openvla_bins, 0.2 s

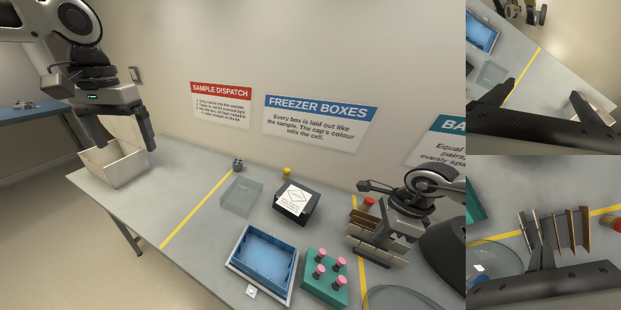R 401 224 428, 0 84 55, 52 -47 71, 1. L -240 -26 348, 0 84 55, -99 -7 10, 110. Base. Camera 481, 0 -84 -55

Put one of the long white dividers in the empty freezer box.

126 104 112 128 128 128 0 128 128 128 128 128 128 255 128 128 128
